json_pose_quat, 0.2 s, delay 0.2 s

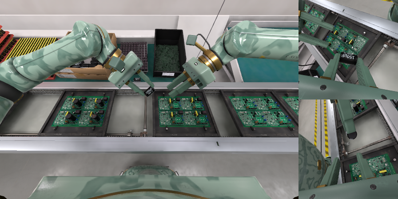R 431 -80 215, -24 71 -66, 94 -1 -34, 38. L 446 12 207, -20 -68 -71, -38 72 -58, 37. Base. Head 0 57. Camera 213 0 494, 54 0 -84, 0 -100 0
{"right": {"position": [0.431, -0.080, 0.215], "rotation": [0.379, -0.693, -0.593, -0.155], "gripper": 0.038}, "left": {"position": [0.446, 0.012, 0.207], "rotation": [0.167, 0.145, -0.912, 0.345], "gripper": 0.037}, "base": [0.000, 0.000, 0.000], "head": [0.002, 0.999]}

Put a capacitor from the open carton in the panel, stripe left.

{"right": {"position": [0.432, -0.080, 0.215]}, "left": {"position": [0.423, -0.024, 0.188], "rotation": [0.160, 0.070, -0.910, 0.376], "gripper": 0.029}, "base": [0.000, 0.000, -0.001]}
